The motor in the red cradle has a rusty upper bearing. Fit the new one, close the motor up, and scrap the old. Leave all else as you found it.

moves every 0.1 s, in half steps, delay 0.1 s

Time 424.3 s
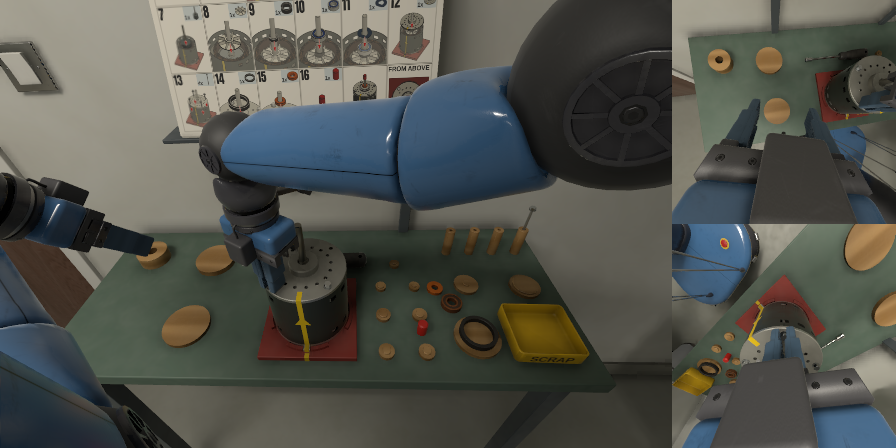C539 R464596331500600500422500562009e526511287 L414574335520582554594500466066e463541253

R502500500500614500500
R502500500500612500500
R502500500500612500500
R502500500500614500500
R502500500500614500500
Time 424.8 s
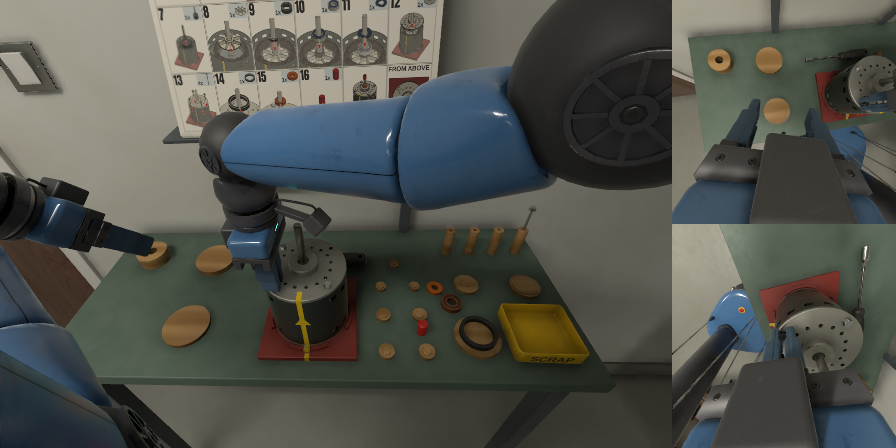C539 R464596331500600500519500598009e526511287 L414574335520582554594500466066e463541253

R502500498500614500500
R502500498500614500500
R502500498500612500500
R502500498500612500500
R502500498500614500500
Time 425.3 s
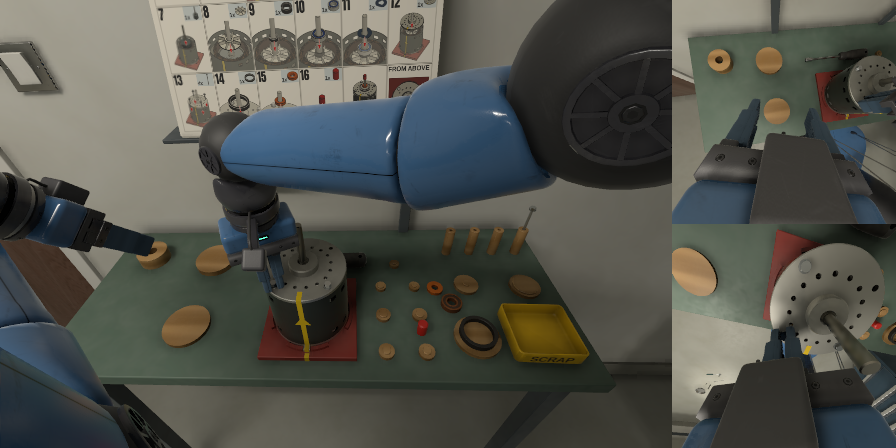C539 R464596331500600500596500528009e526511287 L414574335520582554594500466066e463541253

R502500498500614500500
R502500498500612500500
R502500498500612500500
R502500498500614500500
R502500498500614500500
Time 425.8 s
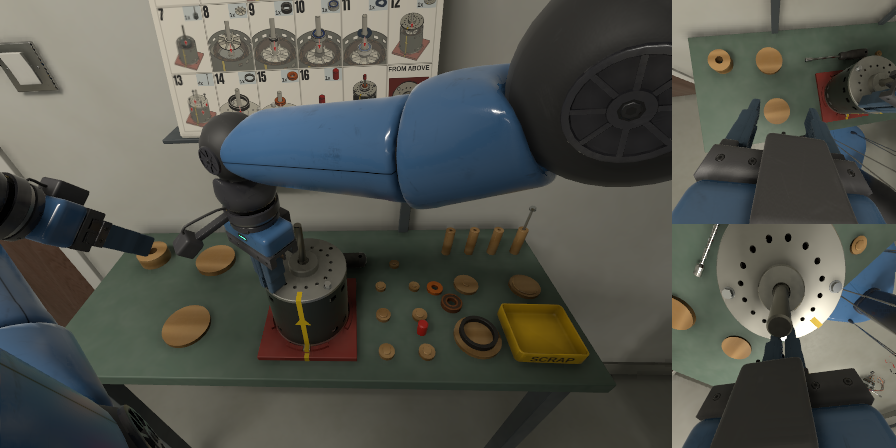C539 R464596331500600500569500428009e526511287 L414574335520582554594500466066e463541253

R502500498500612500500
R502500498500612500500
R502500498500606500515
R502500500500564500509
R502500500500522500500
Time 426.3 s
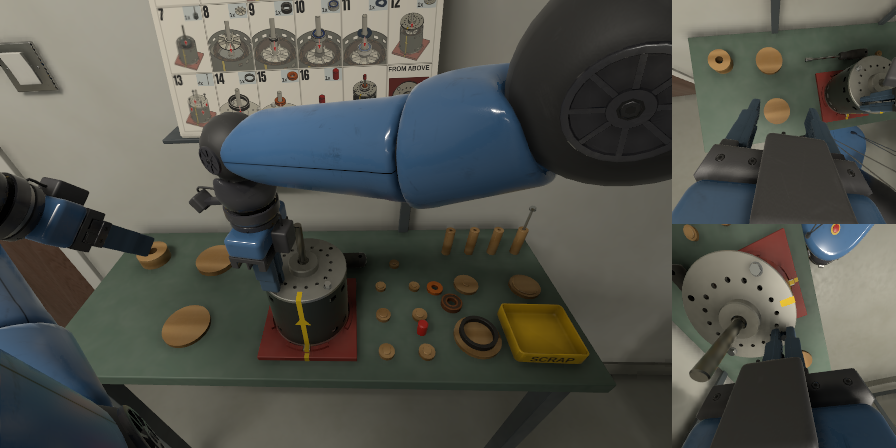C539 R464596331500600500470500405009e526511288 L414574335520582554594500466066e463541253

hold
hold
hold
hold
hold
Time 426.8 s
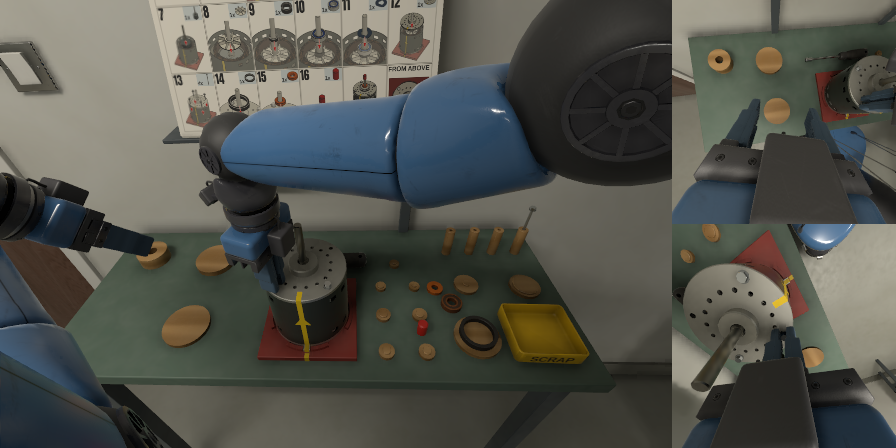C539 R464596331500600500461500408010e526511288 L414574335520582554594500466066e463541253

R500498500500492500500
R498498498500452500500
R498498498500408500500
R500500500500390500500
R500500500500388500500
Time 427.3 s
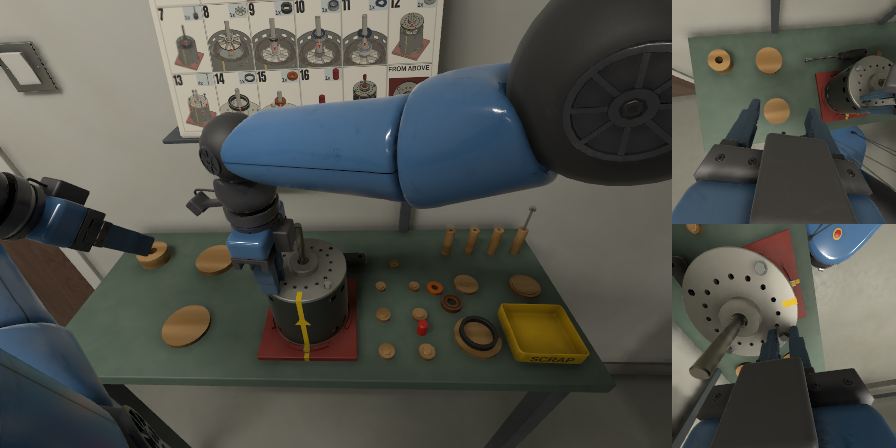C539 R464596331500600500497500400018e526511288 L414574335520582554594500466066e463541253

R500500500500388500500
R500498500500386500500
R502498500500386500500
R502500500498388500500
R500500500498388500500
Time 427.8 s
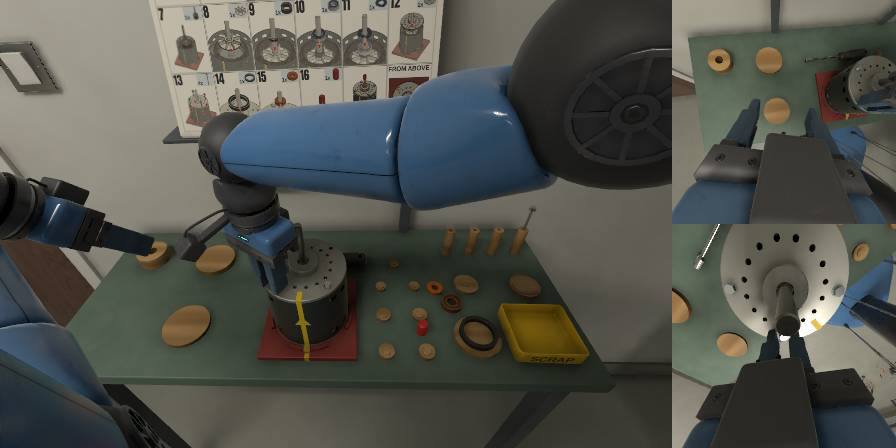C539 R464596331500600500581500442018e526511287 L414574335520582554594500466066e463541253

R498498500500386500500
R500500500500386500500
R500500500500388500500
R500498500500388500500
R500498498500386500500
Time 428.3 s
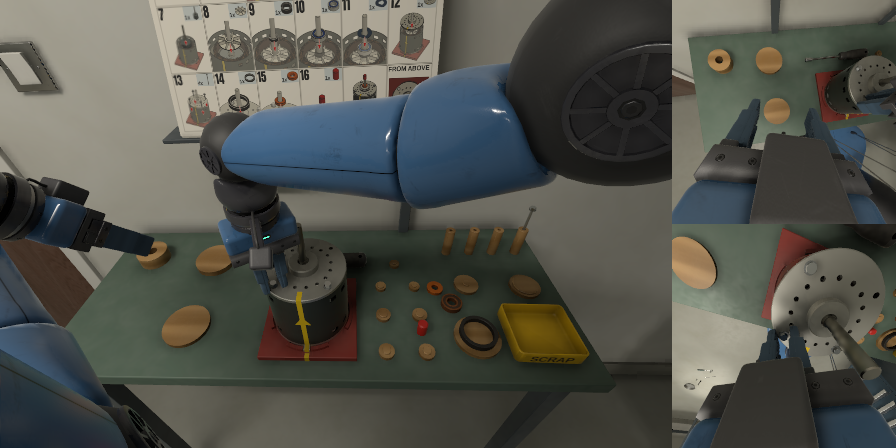C539 R464596331500600500589500545018e526511288 L414574335520582554594500466066e463541253

R502500498500386500500
R502500500500388500500
R500500500500388500500
R500500500500386500500
R500500500500386500500
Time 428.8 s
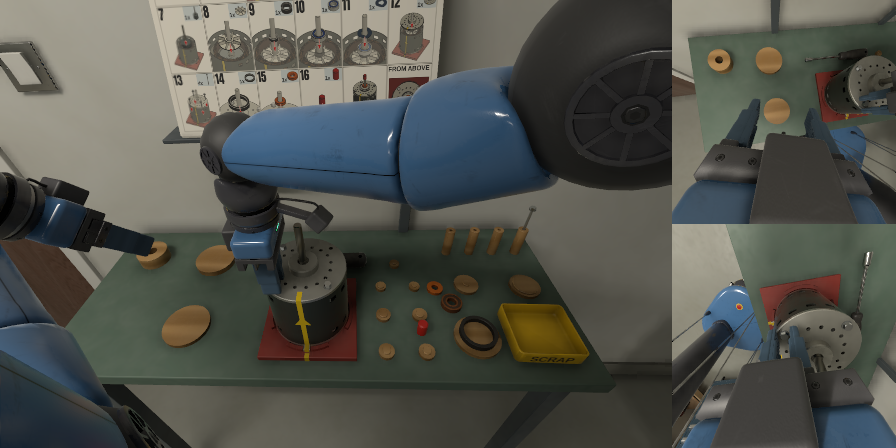C539 R464596331500600500491500600018e526511287 L414574335520582554594500466066e463541253

R500500500500386500500
R500498500500388500500
R500498500500388500500
R500500500500386500500
R500500500500394500482
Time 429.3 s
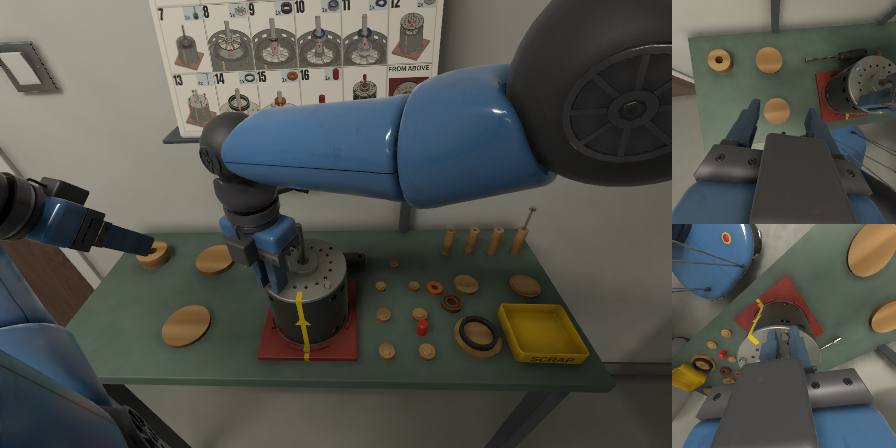C539 R464596331500600500407500538018e526511288 L414574335520582554594500466066e463541253

R500500500500434500500
hold
hold
hold
R502498500
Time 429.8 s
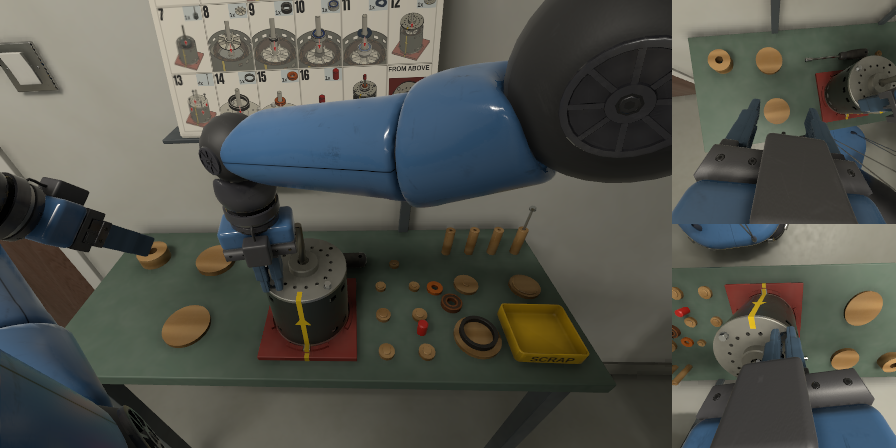C539 R464596331500600500401500488009e526510288 L414574335520582554594500466066e463541253

hold
hold
hold
hold
R502498500500548500500
R502498500500596500500
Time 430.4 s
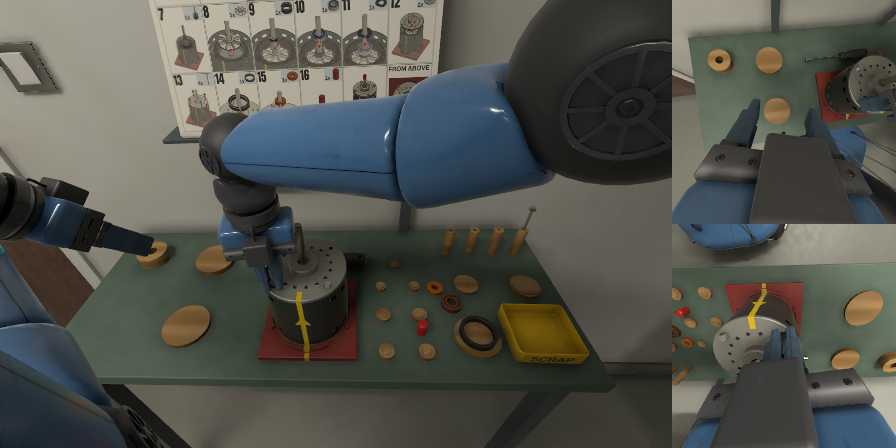C539 R464596331500600500401500488009e526510288 L414574335520582554594500466066e463541253

R502498500500610500500
R502498500500612500500
R502498500500614500500
R502498500500614500500
R502498500500614500500
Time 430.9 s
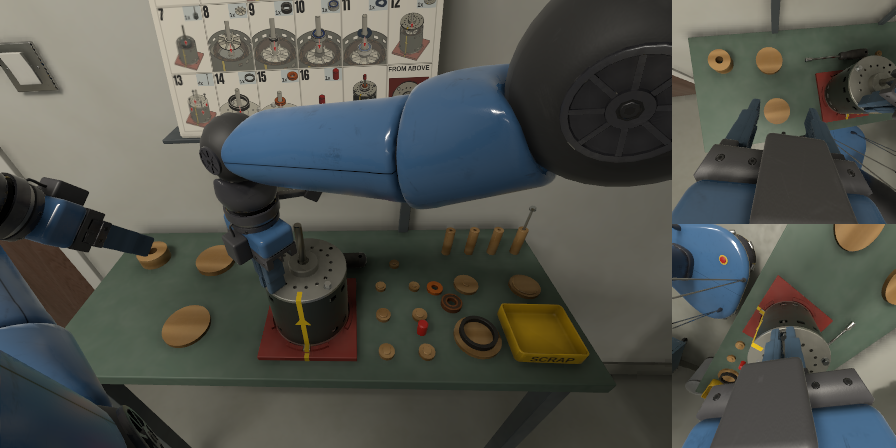C539 R464596331500600500437500578009e526511288 L414574335520582554594500466066e463541253

R502498500500612500500
R502498500500612500500
R502498500500614500500
R502498500500614500500
R502498500500612500500
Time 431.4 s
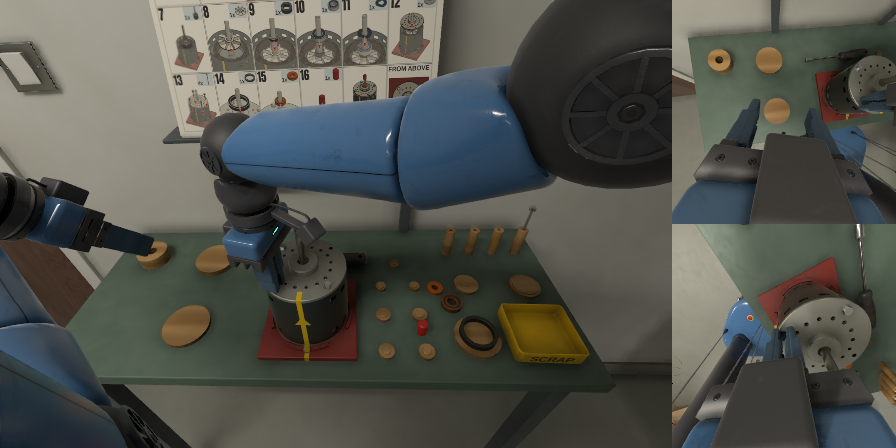C539 R464596331500600500540500591009e526511287 L414574335520582554594500466066e463541253

R502498498500612500500
R502498498500614500500
R502498498500614500500
R502498498500614500500
R502498500500612500500
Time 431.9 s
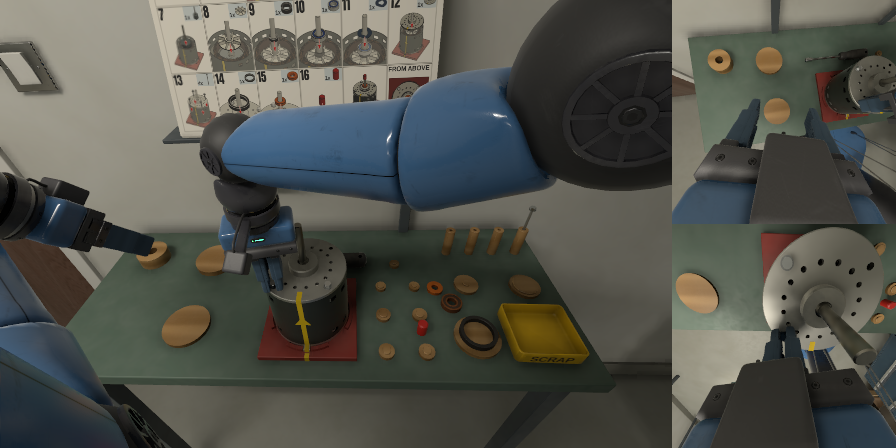C539 R464596331500600500600500506009e526511287 L414574335520582554594500466066e463541253

R502498500500612500500
R502498500500614500500
R502498498500614500500
R502498498500612500500
R502498498500614500500
